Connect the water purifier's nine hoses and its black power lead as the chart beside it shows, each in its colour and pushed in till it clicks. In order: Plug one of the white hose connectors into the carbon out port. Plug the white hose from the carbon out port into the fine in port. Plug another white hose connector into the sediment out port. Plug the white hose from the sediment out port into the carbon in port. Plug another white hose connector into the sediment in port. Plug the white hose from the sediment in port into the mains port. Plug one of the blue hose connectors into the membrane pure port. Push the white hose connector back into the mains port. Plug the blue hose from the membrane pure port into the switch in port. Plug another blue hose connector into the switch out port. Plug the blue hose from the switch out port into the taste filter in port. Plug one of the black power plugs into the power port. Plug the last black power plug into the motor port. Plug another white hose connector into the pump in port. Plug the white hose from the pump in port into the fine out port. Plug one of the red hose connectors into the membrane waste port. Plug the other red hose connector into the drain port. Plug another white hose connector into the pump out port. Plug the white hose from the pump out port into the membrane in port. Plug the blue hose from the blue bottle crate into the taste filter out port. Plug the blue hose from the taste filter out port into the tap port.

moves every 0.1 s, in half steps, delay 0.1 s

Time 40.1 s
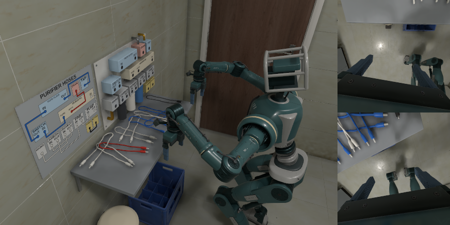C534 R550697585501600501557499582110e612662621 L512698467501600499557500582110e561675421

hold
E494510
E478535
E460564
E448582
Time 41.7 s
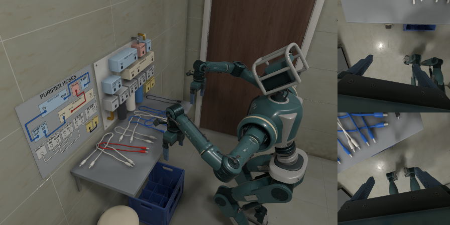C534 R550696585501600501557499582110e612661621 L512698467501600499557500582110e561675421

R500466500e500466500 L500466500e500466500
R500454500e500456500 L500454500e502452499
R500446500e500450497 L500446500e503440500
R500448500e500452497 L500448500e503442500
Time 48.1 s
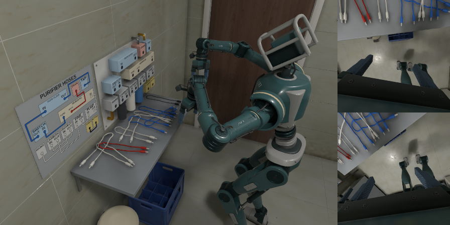C534 R550664576496596473569522569110e615632625 L530680510486598513568500573110e549647432

R504462446444534490500e522514528
R502448447436540486500e527514532
R501434453432542480500e530514533
R500422461427544473500e530520533
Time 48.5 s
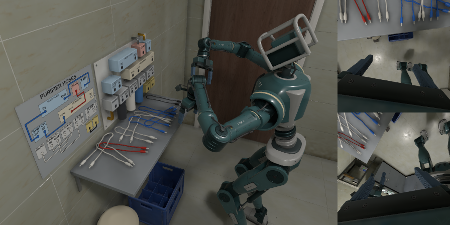C534 R550656564490578438585539536110e620634631 L530680510486598513568500573110e549647431

R496408473423546466500e534522535
R493398490417548458500e537522535
R488390511412546452500e539522534
R481390533409544444500e543524533
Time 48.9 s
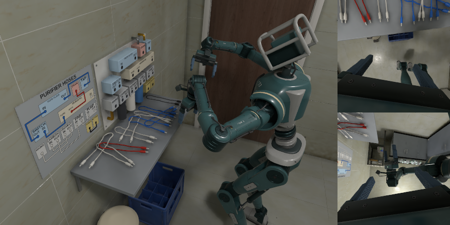C534 R550634558476532408597516480110e629639640 L530680510486598513568500573110e549646431

R476394556403542436500e545524532
R472406578400540431500e549524531
R468424601397536426500e550524529
R466448619394532423500e554528528
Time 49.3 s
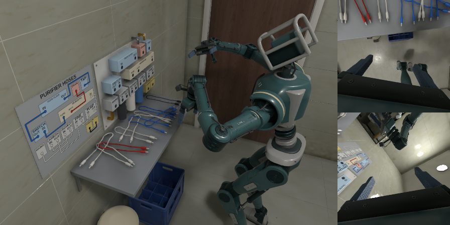C534 R544612571450484415578448465110e639644647 L530680510486598513568500573110e549647431

R468474632390530421500e554526525
R473504639389528419500
R480536639389526419500
R490564632394530423500
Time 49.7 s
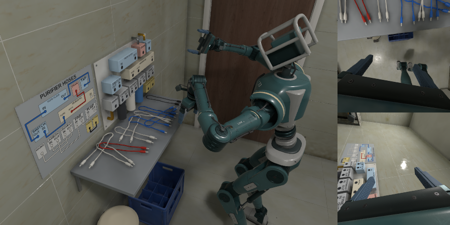C534 R538609599419469450526405518110e651648652 L530680510486598513568500573110e549646431

R505580621411534428500
R524586610430538435500e561496511
R540588599443542440500e559492507
R557596587449542441500e557490504
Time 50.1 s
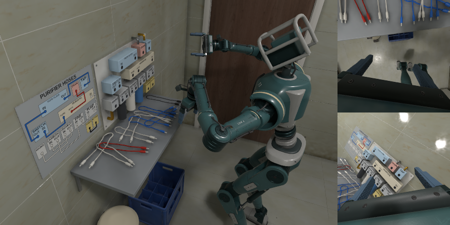C534 R540625625401497487493429571110e664647654 L530680510486598513568500573110e549647431

R571596577451544444500e557484501
R585600565454542445500e556488500
R596598550456540445500e554486496
R604594537458540447500 Le502498499
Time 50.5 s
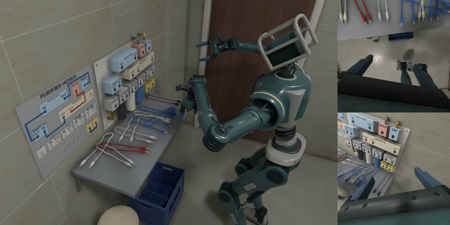C534 R555646640408537511496463593110e677645654 L530680510486598513568500573110e549646431

R610586525463538450500
R614578513467536453500
R614570505469534453500
R611558498473530455500
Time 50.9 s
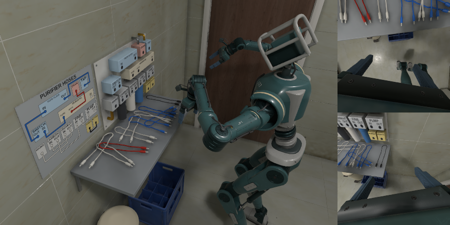C534 R579665645432571518514489598110e688645653 L530680510486598513568500573110e549646431

R605550492476526458500e533496491
R600542489479524463500e535496490
R590532486483522465500
R580524485485518469500
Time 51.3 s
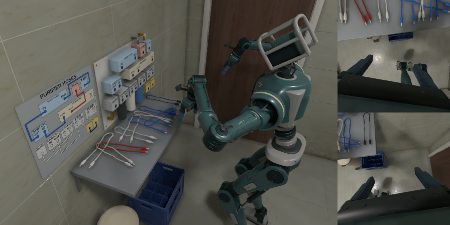C534 R601675643459590515532499595110e695645651 L530680510486598513568500573110e549646431

R568518486489514474500
R558514489491512480500
R545510491493510483500
R533508491495506486500
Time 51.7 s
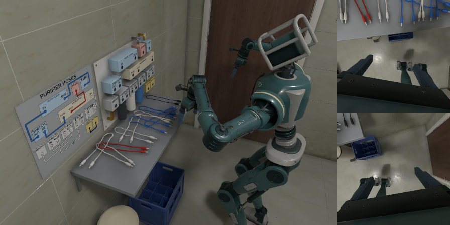C534 R614679641475596511541501591110e699646650 L530680510486598513568500573110e549646431

R521504495496504491500
R510502498
hold
R500500500
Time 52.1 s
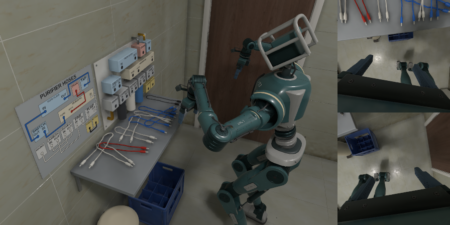C534 R620680639482598508544500590110e700646649 L530680510486598513568500573110e549646431

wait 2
B503499502
B512495510
B526490522
B540485533
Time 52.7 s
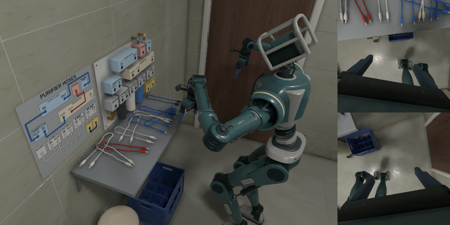C534 R616680641482598508542500591110e693646655 L529680510486598513567500574110e549646433

B550482540
B555481543
B554481543
B548483539
